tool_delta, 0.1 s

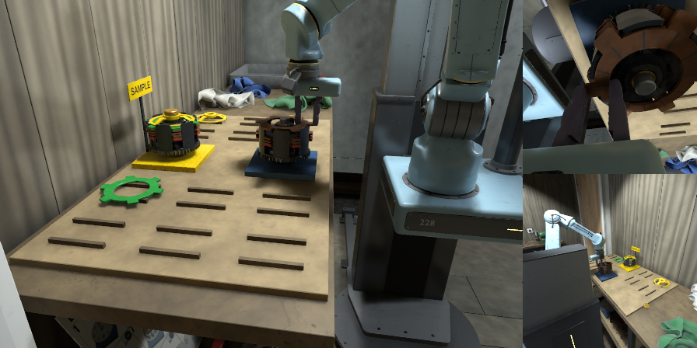R 85 217 781, -1 100 -1, -99 -1 16, 25. Base. Camera 343, 0 41 91, 100 0 0

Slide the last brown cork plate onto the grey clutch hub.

R500500506500500500475 B500500500
